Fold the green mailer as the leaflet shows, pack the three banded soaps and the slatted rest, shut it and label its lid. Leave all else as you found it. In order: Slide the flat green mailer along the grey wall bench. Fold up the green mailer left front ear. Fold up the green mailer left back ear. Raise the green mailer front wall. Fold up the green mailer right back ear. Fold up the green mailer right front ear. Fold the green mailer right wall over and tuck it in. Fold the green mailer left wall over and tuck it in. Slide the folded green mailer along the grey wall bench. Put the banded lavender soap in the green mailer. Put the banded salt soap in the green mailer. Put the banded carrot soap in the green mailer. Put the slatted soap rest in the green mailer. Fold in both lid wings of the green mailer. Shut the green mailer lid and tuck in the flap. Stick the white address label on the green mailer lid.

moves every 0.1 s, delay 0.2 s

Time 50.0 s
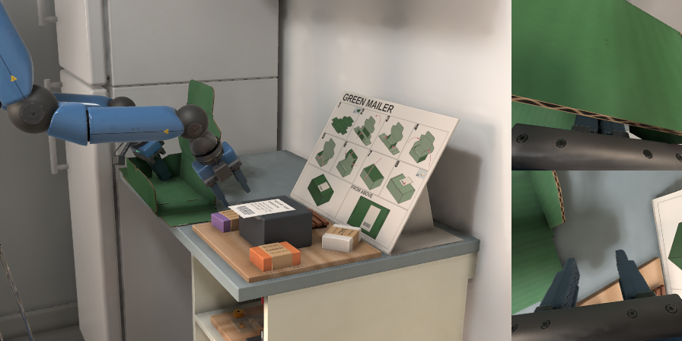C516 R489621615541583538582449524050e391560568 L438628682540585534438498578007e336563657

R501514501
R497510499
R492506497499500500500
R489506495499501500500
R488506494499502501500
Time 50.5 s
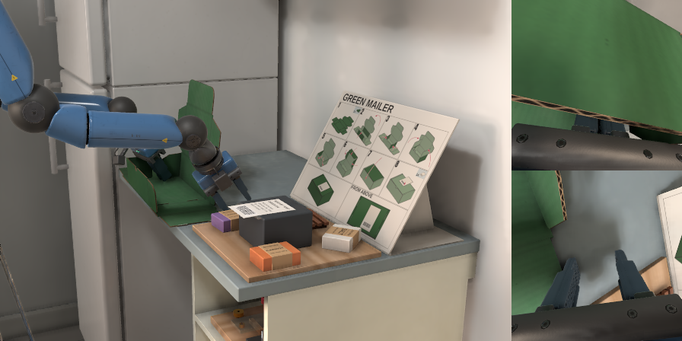C516 R489625615542582539582447523048e391560568 L438628682540585534438498578007e337563657

R487506493499503502500
R487506492499503502500
R486506492499503502500
R487506493
R495504498498501503500
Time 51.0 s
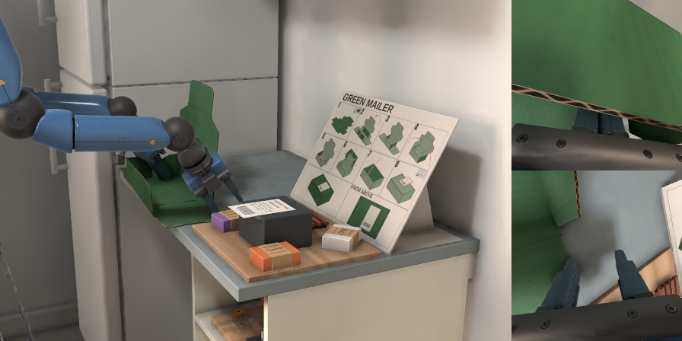C516 R484625611545581537582446519048e384563566 L438628681541585534438498579007e336563657

R502501501
R503494502499500502500
R500487501
R489489502502499505500
R480496503505498509500
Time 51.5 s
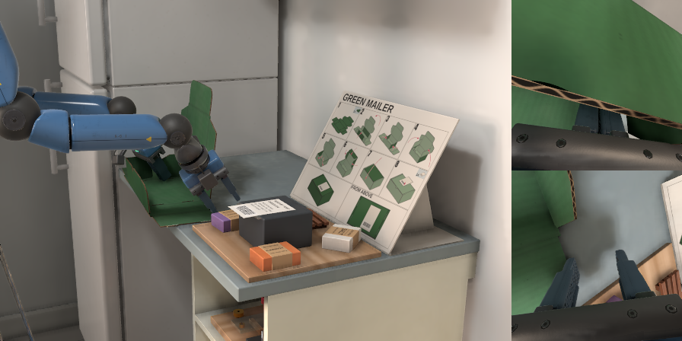C516 R483623610545582535583447518050e382563566 L438628681541585534439498579006e336563657

R477499502506498511500
R479499502505498510500
R488501502503498506500
hold
R502502502500500501500
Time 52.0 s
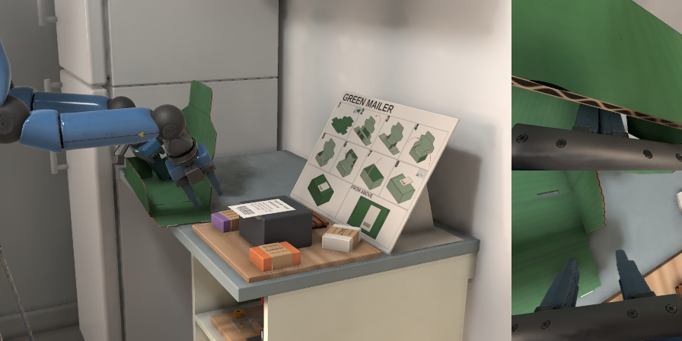C516 R472620611531585543590459517050e378564563 L438628681541585534439498579006e336563657

hold
R502501503500500501500
R504503512502499503500
R506504524503498505500
R501504531
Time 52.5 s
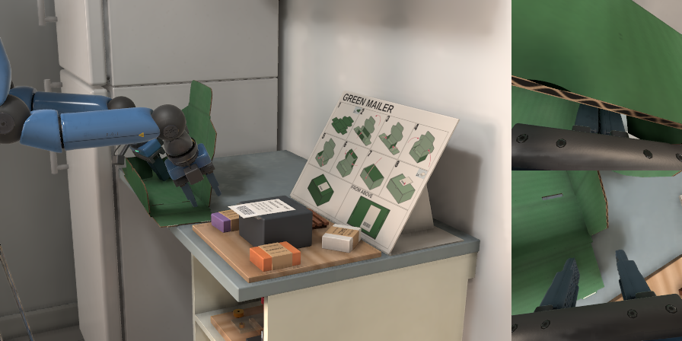C516 R471620612529585545590460517050e378564563 L438628681541585534438498579006e336563657

R493504531501500501500
R480505519500500501500
R469505505499499502500
R464505502496497505500
R466505506492496509500
